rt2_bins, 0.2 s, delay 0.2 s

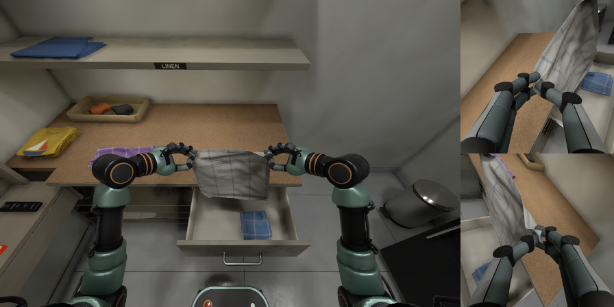R 518 -125 1027, 64 57 -51, 76 -47 44, 0, tips 0 -2 145, 12 4 148, -12 1 146. L 518 137 1026, 65 -57 -51, -76 -48 -43, 0, tips 0 3 145, 12 -3 147, -12 -1 147. Base. Head 0 48. Camera 131 10 1465, 67 -1 -74, 0 -100 1

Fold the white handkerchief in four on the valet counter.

0 128 128 128 128 128 128 255 128 128 128 128 128 128 128 128 128 128 128 128 128 128 128 255 128 128 128 128 128 128 128 128 128 130 83 128 128 128
